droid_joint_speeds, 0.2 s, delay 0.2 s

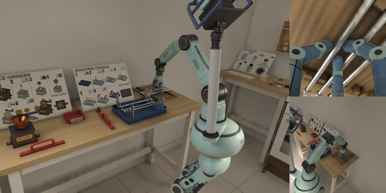R joints 23 32 94 4 48 -5, 480 -205 940, 0 0 -100, 94 -34 0, 21, tips 0 -19 147, 16 9 146, -16 9 146. Torso joints 281. Base. Camera -305 1291 1604, 48 -79 -39, -84 -54 6

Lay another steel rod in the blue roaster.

[0.00, 0.00, 0.00, 0.00, 0.00, 0.00, 0.91, 0.000, -0.017, 0.003, -0.013, -0.007, 0.001, -0.010, 0.001, 0.001, 0.000, 0.000, 0.000, 0.00]
